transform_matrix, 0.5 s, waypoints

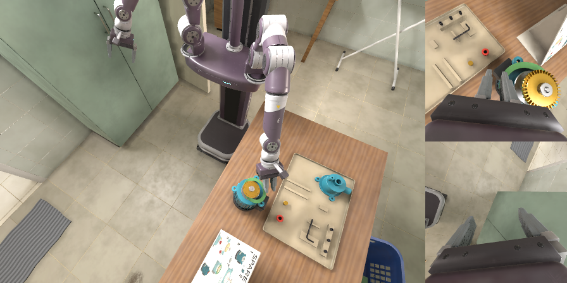R 323 -430 354, 32 -29 -90, 54 -73 42, 94. L 507 471 184, 44 38 -81, 66 -75 0, 21. Base. Camera 777 379 1004, -37 -25 -89, -50 86 -3
right matrix: 0.778 0.542 0.316 0.323 0.623 -0.727 -0.289 -0.430 0.073 0.422 -0.904 0.354; gripper: 0.094
left matrix: 0.607 0.664 0.436 0.507 0.542 -0.748 0.384 0.471 0.581 0.003 -0.814 0.184; gripper: 0.021
base: 0.000 0.000 0.000

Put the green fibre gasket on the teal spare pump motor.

right matrix: 0.779 0.543 0.315 0.323 0.623 -0.727 -0.288 -0.430 0.073 0.421 -0.904 0.353
left matrix: 0.608 0.662 0.439 0.511 0.543 -0.749 0.379 0.466 0.579 0.008 -0.815 0.183
